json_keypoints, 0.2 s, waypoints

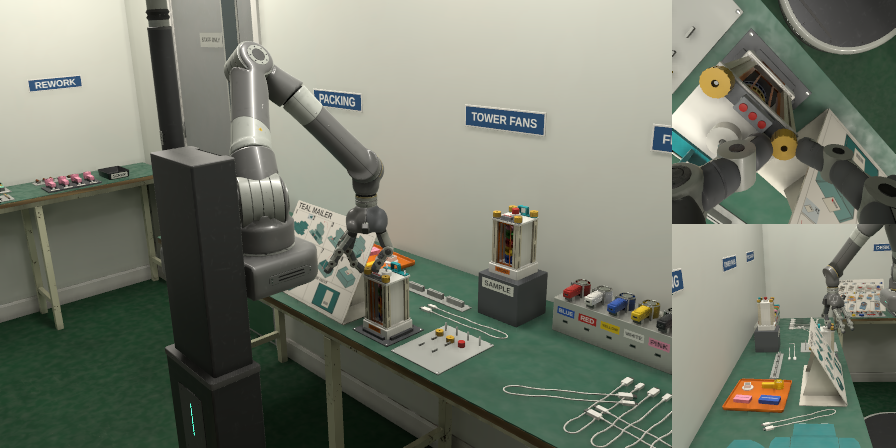R 427 57 198, 0 1 -100, -69 72 0, 17, tips 0 -21 176, 30 107 171, 0 19 178, -30 99 174. Base. Camera -709 -1259 881, 59 75 -31, 78 -63 -4
{"arm": {"points": [427.5, 56.4, 318.3, 440.1, 43.8, 198.2, 414.8, 70.4, 198.3], "thumb": [0.0, -21.3, 175.6], "index": [30.3, 107.2, 170.7], "middle": [0.0, 18.7, 177.5], "ring": [-30.3, 98.9, 174.3]}, "base": [0.0, 0.0, 0.000]}

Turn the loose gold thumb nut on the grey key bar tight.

{"arm": {"points": [426.7, 56.3, 319.0, 445.6, 48.6, 198.9, 407.5, 64.9, 199.0], "thumb": [0.0, -23.3, 175.6], "index": [30.3, 106.1, 170.9], "middle": [0.0, 20.7, 177.5], "ring": [-30.3, 105.3, 170.9]}, "base": [-1.1, 0.0, -0.001]}
